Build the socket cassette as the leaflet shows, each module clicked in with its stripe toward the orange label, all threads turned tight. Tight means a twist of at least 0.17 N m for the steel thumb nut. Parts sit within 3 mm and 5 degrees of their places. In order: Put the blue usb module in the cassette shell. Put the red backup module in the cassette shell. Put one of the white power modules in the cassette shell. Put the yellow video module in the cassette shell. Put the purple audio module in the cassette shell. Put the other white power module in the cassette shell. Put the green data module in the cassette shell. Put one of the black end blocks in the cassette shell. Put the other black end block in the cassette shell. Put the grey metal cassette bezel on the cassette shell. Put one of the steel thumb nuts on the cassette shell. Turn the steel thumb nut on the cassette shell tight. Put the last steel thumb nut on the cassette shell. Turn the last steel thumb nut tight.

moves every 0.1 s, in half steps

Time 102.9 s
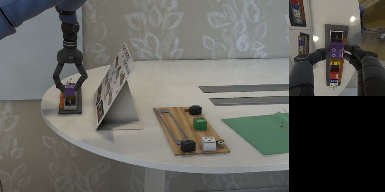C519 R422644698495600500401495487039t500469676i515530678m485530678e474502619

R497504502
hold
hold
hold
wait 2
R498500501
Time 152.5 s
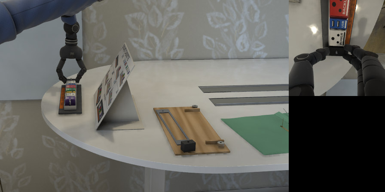C519 R412656768496600500401496487039t500468676i515530677m485529678e455532673

R497502499
Rt500521493i500485496m500484495
hold
Rt500516495i500488497m500488497
Rt500505499i500496499m500496499
R497496499t500499500i500501500m500501500
Rt500498500i500502500m500502500
Rt500497500i500503500m500503500
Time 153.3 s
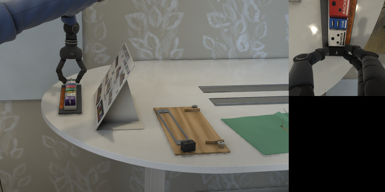C519 R412656768496600500401496487044t500465676i515532677m485531678e455532673

Rt500497500i500503500m500503500
Ri500503500m500503500
Rt500499500m500503500
Ri500502500
R497492499t500499500m500502500
R497484499
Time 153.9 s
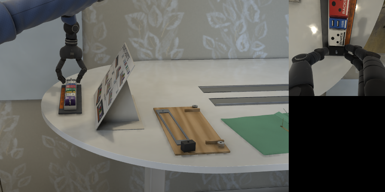C519 R412655768495600500401495487051t500463676i515535678m485536678e455532673

R498462497i500501500
R502440492503502498500e504460479
R519418470511506496500
R537406445519512493500e555436401
R549410426530520491500e557408370
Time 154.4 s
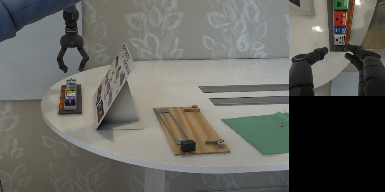C519 R418637761500599511400501493052t500462676i515536678m485536678e461520661

R553420417539528491500e547388353
R553428414540532492500e548416347
R557432412539536495500e555456348
R559436413531540498500e551478357
R566432409521542504500e537476363
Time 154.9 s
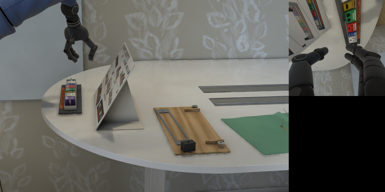C519 R434618738515590541404504527052t500462676i515536678m485536678e472500622

R568434408511544507500e525476371
R568434408506544510500e514474377
R569436405502544511500e508476378
R570438404502544511500e504480379
R571442405502544511500e499486379
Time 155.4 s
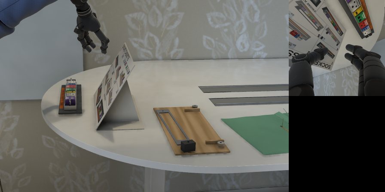C519 R453601712523589539422492563052t500462676i515536678m485536678e476493588

R573442404502544511500e494488382
R574444402502544508500e491492384
R572448403502544508500e488496388
R576452401502544508500e485502390
R576456398504544507500e483508391
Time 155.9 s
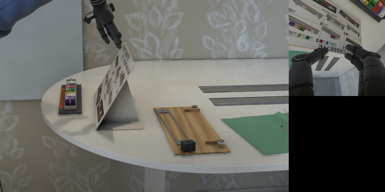C519 R473588684530589533454483587052t500462676i515536678m485536678e472491556

R576464398503546505500e485512397
R577474395503546505500e484518404
R580484396505546504500e485526406
R580498396505546504500e488536407
R580512396507544503500e476524414
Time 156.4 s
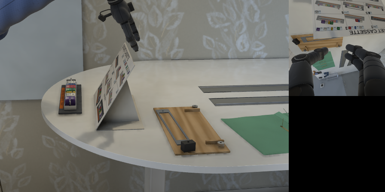C519 R495584655537589525494475597052t500462676i515536678m485536678e467497530

R578526397507544503500e473518420
R575538399507546503500e483534426
R574552402508546502500e494556431
R571562405508544502500e498566436
R570570407510544501500e498568438
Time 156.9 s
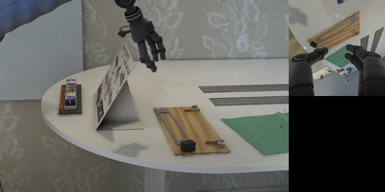C519 R515598628543589517533467589052t500462676i515536678m485536678e463508510

R566574411510544501500e497568445
R563580415512544500500e497570448
R563584418511544503500e498570454
R561588419509544511500e502562468
R559590424506544525500e512550488
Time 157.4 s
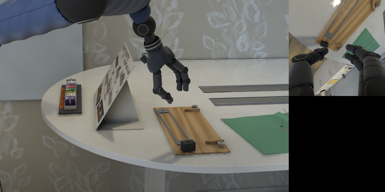C519 R531620605542590508567463565052t500462676i515536678m485536678e462524498

R558594430504544537500e522540510
R551590441503540543500e531532528
R540584455499534545500e539526544
R525570468499526538500e538522547
R512552486498516524500
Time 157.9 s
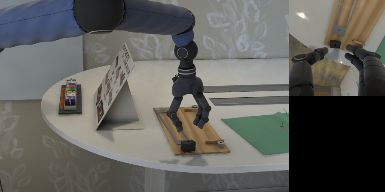C519 R542643592507600502592493539052t500462676i515536678m485536678e470531506

R503532493498508513500
R497514499
R496502500
hold
hold
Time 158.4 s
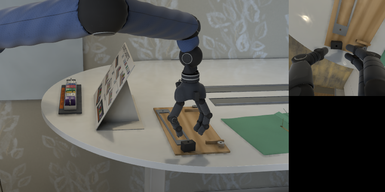C519 R542647591504600501593496537052t500462676i515536678m485536678e473533509

hold
hold
hold
R497496502
R496496505
hold
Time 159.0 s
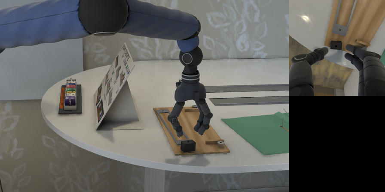C519 R542647592504600501593496537052t500462676i515536678m485536678e473533509

R497496502
hold
hold
R495500503500502500500
R493506504
R493520504
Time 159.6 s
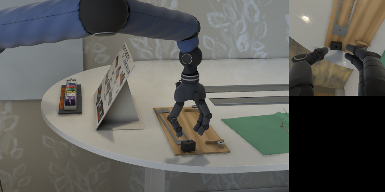C519 R542648592504600501593496536052t500462676i515536678m485536678e473533509

R495532503
R497538502
R498536501502500499500e505518501
R496526500
R496512500
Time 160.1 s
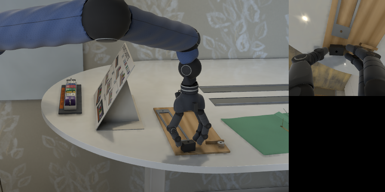C519 R542657592504600502593496536052t500462676i515536678m485536678e474537510

hold
hold
hold
Rt500504500i500496500m500495500
hold
Rt500504500m500495500
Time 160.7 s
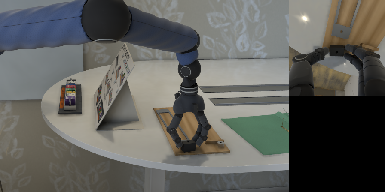C519 R542658592504600502593496536046t500465676i515534678m485533678e474537510

Rt500504500i500496500m500495500
Rt500504500
Rt500500501i500501500m500499500
Rt500509498i500494499m500492498
Rt500520493i500486496m500485495
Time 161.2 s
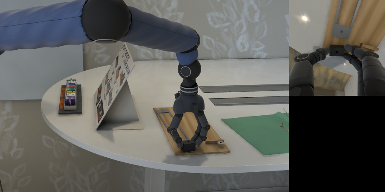C519 R542658592504600502593496536041t500468677i515531678m485531678e474537510

Rt500525491i500481495m500480494
Rt500522492i500484495m500482494
R497494502t500522493i500483496m500481495
R497488502t500521493i500484496m500482495
R496472500
R494450501501498497500t500520494i500485496
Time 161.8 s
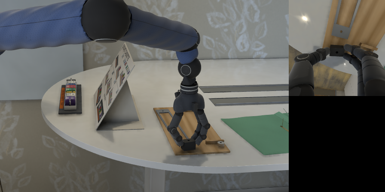C519 R542656592504600502593495536039t500469676i515530678m485530678e474537509

R487422510501494490500m500483496e482474483
R473398525499484479500t500519494e473460474
R461382540499472468500i500486496m500484496e466460467
R450382549497460457500t500518494e461472456
R444382555495450454500i500487497m500485496e462472460
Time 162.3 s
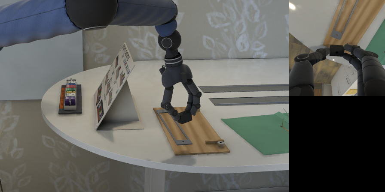C519 R535630600527596505580475554039t500469676i515530678m485530678e465528501

R442388558491444459500t500517495e468466475
R440392564487442471500e480460494
R438396568482444483500e489454509
R434400573480444491500e493446523
R431404575481444495500e494442532
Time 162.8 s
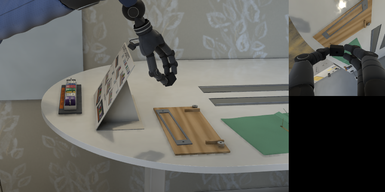C519 R520602617545588514535469588039t500469676i515530678m485530678e461514502

R423408577480442498500t500516495i500488497m500486496e494440536
R417418578481442500500e494440544
R410434583481444500500e497444546
R403448587483444499500e500448551
R397464588483442499500e495442554
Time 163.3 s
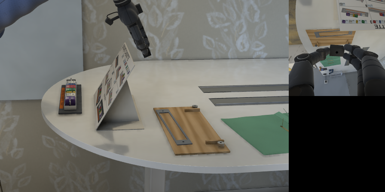C519 R499582638539590520484485598039t500469676i515530678m485530678e459497515

R391486587484440500500e496448556
R389506583486442499500e505464558
R389526579486442499500e515478563
R392544572486440499500e521488569
R394554571486440499500e528494577
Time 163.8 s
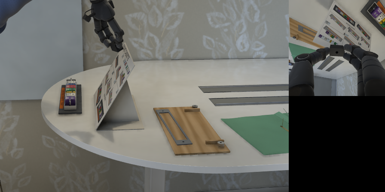C519 R471586660530592525436500576039t500469676i515530678m485530678e460484535

R395564566485440502500e531502586
R397572565481440504500e536508598
R399578561481440507500e536514607
R404584558481440507500e536520614
R407588554479440508500e535528624
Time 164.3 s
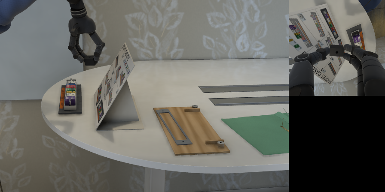C519 R445605676515597521405508531039t500469676i515530678m485530678e468483565

R412594551475444513500e532538635
R420596546474450516500e528546640
R433592540475460517500e523552631
R446586530480474514500e519556610
R462576518487486510500e519556577
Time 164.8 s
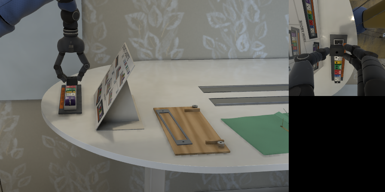C519 R425631687498600501401498490039t500469676i515530678m485530678e474494602

R479560508496494505500e515548547
R490544503
R496526500
R498512501500500500500
R497502502
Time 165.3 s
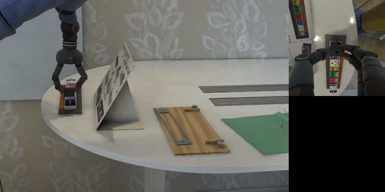C519 R423642688495600499401495487039t500469676i515530678m485530678e477502610

hold
hold
hold
hold
hold
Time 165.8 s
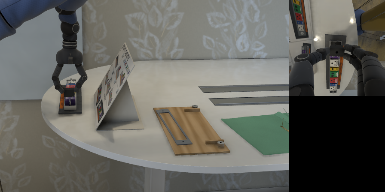C519 R423642688495600499401495487039t500469676i515530678m485530678e477501609

R497500499
hold
hold
hold
R498500501500498500500
R498502501499494503500
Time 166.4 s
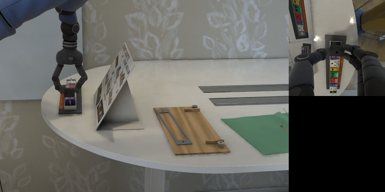C519 R423642688495600499401495486039t500469676i515530678m485530678e477502609

R498506501499494503500
R500510500499494503500
R498508501499496503500
R497504502
hold
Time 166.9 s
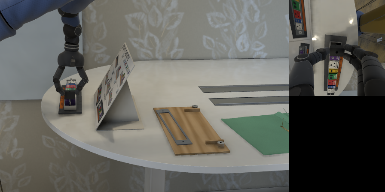C519 R424644688492600498402492482039t500469676i515530678m485530678e478504609

hold
hold
hold
R497500502498500501500
R497502502499500503500
R498508504
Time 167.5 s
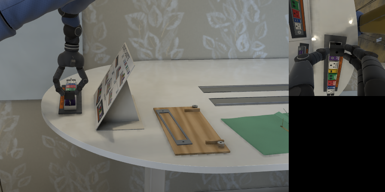C519 R423645688492600498402491482039t500469676i515530678m485530678e479505609

R497510502
R497508502
R496506500
R496502500
hold
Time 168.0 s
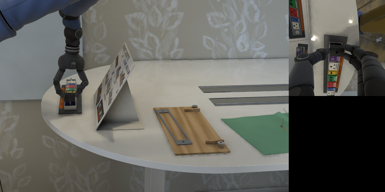C519 R424647688491600498402491482039t500469676i515530678m485530678e479507610

hold
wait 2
R497504502
R497514502
R496526500e506520510
R496534500e507524512
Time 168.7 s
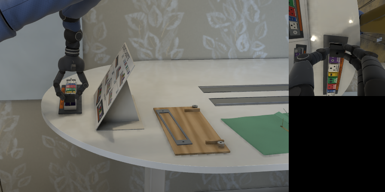C519 R424652688492600498402491482037t500469676i515527677m485530678e480510612

R497538502
R495528503
R495518503t500514496i500494498
R493520504
hold
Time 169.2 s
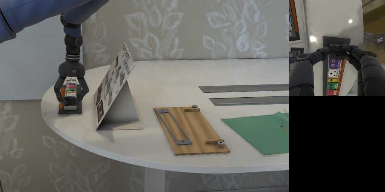C519 R424655688491600498402491482034t500470675i515523675m485530678e481512613

Ri500496500m500487497
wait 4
R494504506
R494496506
R493480504
R493460504t500513497m500488497
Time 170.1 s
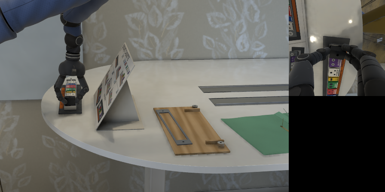C519 R424653688491600498402491482035t500470676i515523676m485530678e481512613

R493446504t500512497i500497499e489462478
R493448504t500511497i500498499m500489497
R495462503t500510497i500500499m500491497
R497478499t500507498i500501500m500492498
Rt500505499i500502501m500493499
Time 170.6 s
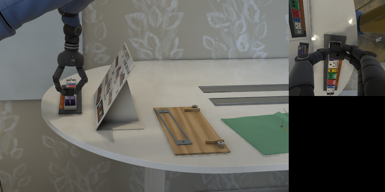C519 R423644688491600498402491482035t500470676i515524676m485531678e479504609

Rt500506499i500500501m500492498
Ri500499500m500491498
Rt500507498i500497499m500489497
Ri500498499m500490498
Rt500506499i500499500m500491498
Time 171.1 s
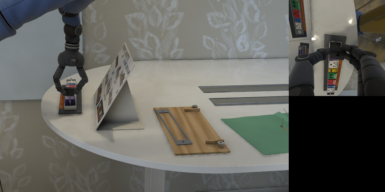C519 R423644688491600498402491482035t500470676i515524677m485531678e479504609

hold
Rt500505499
Ri500501500m500492499
R498498501500498500500t500504499m500493499
R498500501502494499500
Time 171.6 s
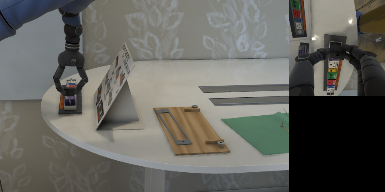C519 R424644688491600498402491481036t500470676i515525677m485531679e479504609

R497504499508488498500t500503499i500501500m500494498
R499508498511484498500
R500510496509484499500
R499510498508488498500t500504499m500493499
R498506501t500505499
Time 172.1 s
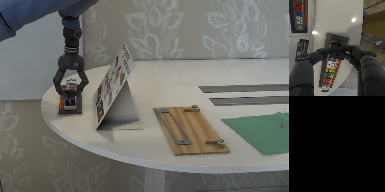C519 R424647688493600505405495469036t500469676i515525677m485531679e480506605

R497502502i500499500
R497500502m500492498
Ri500500501
Rt500504499i500501500m500493498
Rm500494499
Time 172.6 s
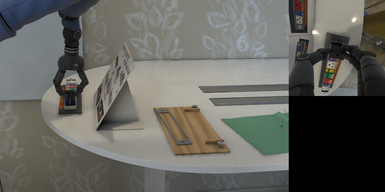C519 R424647688493600505405495469036t500469677i515525677m485531679e481507605

Rt500503499i500502500
hold
hold
R496500500500498500500t500504499
Ri500499500
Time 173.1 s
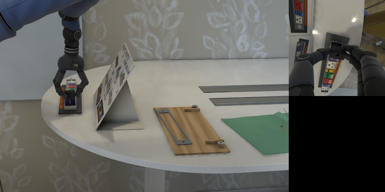C519 R424647688493600505405495468037t500469676i515526677m485531679e481507605

R497500499t500505499m500493498
R497502499
R497506502
R497506502
R497508502
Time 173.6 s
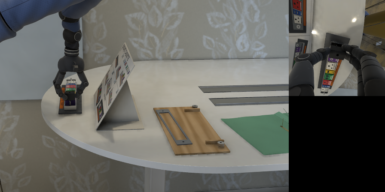C519 R424649688493600505405495468036t500469677i515525677m485531679e481508605

R497508499e500504500
R497508499t500504499i500501500m500494499
R497508502
R497510502
R498510501
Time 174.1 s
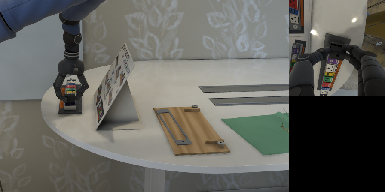C519 R424652688493600505405495468037t500469676i515526677m485531679e481510607

R497498502t500505499i500499500
R497492502t500504499
hold
hold
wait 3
R497500502
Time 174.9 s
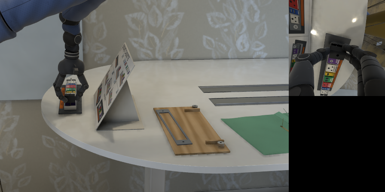C519 R424652688493600505405495468036t500469676i515525677m485531679e481510607

R497502502i500501500
R498506501
R498508501
R496508500i500499500
R496508500
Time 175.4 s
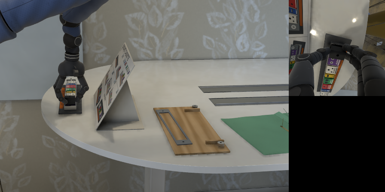C519 R424654688493600505405495468037t500470676i515526677m485531679e482511607

R496508500
R497508502
R497506502
R498504501
R497502502
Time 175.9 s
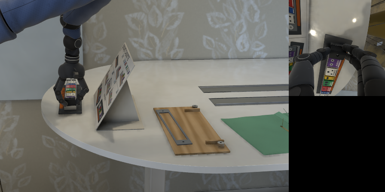C519 R424656688493600505405495468037t500469676i515526677m485531679e483513608

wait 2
Rm500494499
Rt500502500m500498500
Rt500499500i500501500m500501500
Rt500498500i500502500m500502500
Rt500497500i500504500m500503500
Rt500496500i500505500m500504500
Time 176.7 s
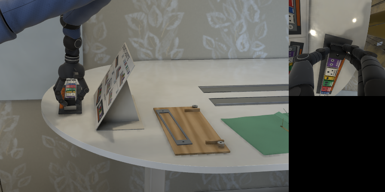C519 R424656688493600505405495468041t500467677i515527677m485534679e483513608

Rt500495500i500510501m500504500
R497498499i500511501m500503499
Ri500511501m500501499
Ri500504501
Ri500500501
Ri500498500
R497496502i500498500
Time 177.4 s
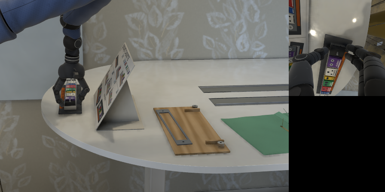C519 R424656688493600505405495468053t500462677i515538678m485537678e483513608

hold
R497494502
R497490499
R497484499
R496480500
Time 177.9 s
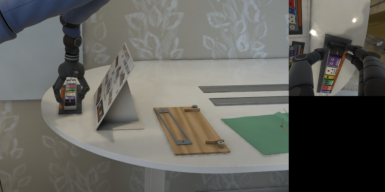C519 R424654688493600505405495468052t500462677i515537678m485537678e482512607

R497478502
R497480502
R497484502
Re497490495
R498496501
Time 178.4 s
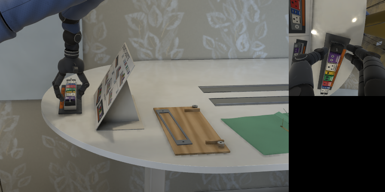C519 R424650688493600505405495468052t500462677i515537678m485537678e481509606

hold
hold
R496492500t500501500i500499500m500499500
R497484499t500507499i500495499m500495499
R503464498504500495500t500503500i500497500m500497500
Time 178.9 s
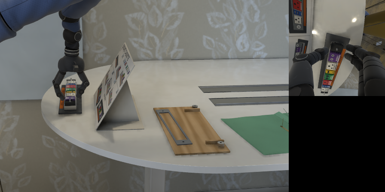C519 R425648688493600505405495468046t500466676i515534678m485534678e481507605

R510442494511500491500t500507498i500495499m500495499
R528416485518500487500t500499500i500500501m500500501
R548400478522502482500e483440382
R565392472521504480500m500501500e474438371
R573394470516504481500e471448370
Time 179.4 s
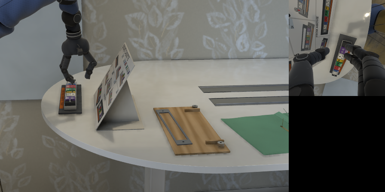C519 R437624682508597522405514471045t500466676i515534679m485533678e476493582

R578398471511504484500e469462376
R585400470509504483500e467468384
R589404470506504482500e467474391
R590408467504504484500e469482402
R596412465502506485500e469488414
